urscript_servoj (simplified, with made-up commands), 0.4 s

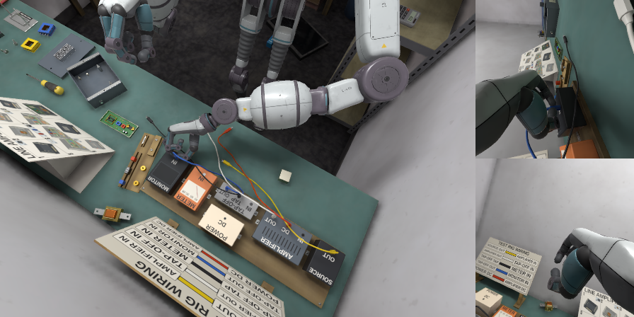R joints 44 20 -16 134 11 -77 37, 682 -99 1234, 61 30 -73, 78 -5 63, 5, tips 24 40 133, 26 77 135, 9 54 93. L joints 72 34 -87 97 2 -25 2, 763 -52 874, 82 -3 -57, -3 100 -9, 0, tips 22 -46 132, 27 -71 136, 9 -56 78. Torso joints 529. Base. Camera 932 239 1650, -31 -11 -94, -40 92 3
right: servoj([0.7661, 0.3479, -0.2826, 2.3377, 0.1981, -1.3389, 0.6410])
right: rq_move(245)
right: set_thumb([0.024, 0.040, 0.133])
right: set_index([0.026, 0.077, 0.135])
right: set_middle([0.009, 0.054, 0.093])
left: servoj([1.2613, 0.5912, -1.5188, 1.6965, 0.0321, -0.4370, 0.0435])
left: rq_move(255)
left: set_thumb([0.022, -0.046, 0.132])
left: set_index([0.027, -0.071, 0.136])
left: set_middle([0.009, -0.056, 0.078])
set_torso([0.529])
set_base([0.000, 0.000, 0.0000])

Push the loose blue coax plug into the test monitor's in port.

right: servoj([0.7710, 0.3471, -0.2828, 2.3357, 0.1988, -1.3399, 0.6406])
right: rq_move(244)
right: set_thumb([0.025, 0.040, 0.133])
right: set_middle([0.009, 0.054, 0.092])
left: servoj([1.2564, 0.5902, -1.5193, 1.6888, 0.0284, -0.4323, 0.0420])
left: set_thumb([0.026, -0.059, 0.127])
left: set_index([0.030, -0.055, 0.127])
left: set_middle([0.009, -0.056, 0.079])
set_base([0.000, 0.000, -0.0001])
